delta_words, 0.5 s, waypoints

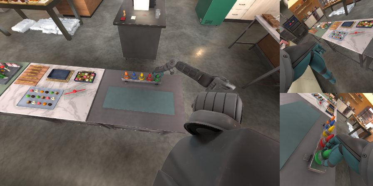R 174 736 576, 1 100 0, -97 1 25, 37, tips 13 20 124, 24 73 125, 5 71 125, -10 40 60. L -487 382 -119, 0 100 0, 86 0 -50, 96, tips 15 12 123, 21 -106 124, 4 -106 125, -13 -107 122. Base. Head -60 62. Camera 819, 0 88 47, 100 0 0

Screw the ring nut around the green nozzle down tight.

R left 1 down 1 cw 46 close 14t506528492i498485497m500489497r500501497 L right 0 tipaway 0 B500500500 E500500
